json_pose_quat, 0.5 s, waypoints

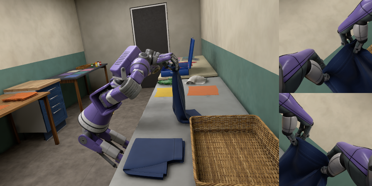R 544 -58 362, 61 11 -79, 75 24 62, 2, tips 16 39 124, 21 57 126, 4 55 125, -13 49 122. L 542 67 363, 61 -10 -78, -75 23 -62, 0, tips 15 -40 123, 19 -54 125, 5 -53 125, -13 -48 122. Base. Camera 612 -1372 608, -23 93 -28, 97 21 -12
{"right": {"position": [0.544, -0.058, 0.362], "rotation": [0.222, 0.568, 0.755, 0.241], "gripper": 0.002, "thumb": [0.016, 0.039, 0.124], "index": [0.021, 0.057, 0.126], "middle": [0.004, 0.055, 0.125], "ring": [-0.013, 0.049, 0.122]}, "left": {"position": [0.542, 0.067, 0.363], "rotation": [0.225, -0.572, 0.752, -0.239], "gripper": 0.000, "thumb": [0.015, -0.040, 0.123], "index": [0.019, -0.054, 0.125], "middle": [0.005, -0.053, 0.125], "ring": [-0.013, -0.048, 0.122]}, "base": [0.000, 0.000, 0.000]}

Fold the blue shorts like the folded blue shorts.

{"right": {"gripper": 0.000, "thumb": [0.016, 0.051, 0.121], "index": [0.020, 0.047, 0.123], "middle": [0.005, 0.051, 0.123]}, "left": {"thumb": [0.018, -0.062, 0.113], "index": [0.020, -0.039, 0.119], "middle": [0.005, -0.046, 0.122]}, "base": [-0.019, 0.000, 0.000]}
